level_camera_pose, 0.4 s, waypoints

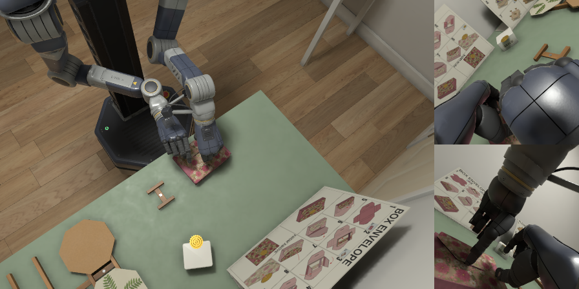R -17 922 330, 34 64 -69, 29 -77 -58, 19, tips 15 22 125, 15 68 125, 6 44 75, -10 41 66, -21 39 59. L 33 943 354, -1 100 3, -30 -3 95, 14, tips 15 -26 124, 14 -69 126, 6 -43 74, -10 -40 66, -22 -39 60. Base. Camera 985, 8 92 38, 100 -8 0
R496730333534564431529423442019t500500500i500500500m500500500r500500500l500500500 L508736339499600503470497595014t500500500i500500500m500500500r500500500l500500500 B500500500

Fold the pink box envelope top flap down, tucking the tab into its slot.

R496730332534564431529423442015t500504499i499500500m500500501 L508735339499600504470496595013t500501501i501503499
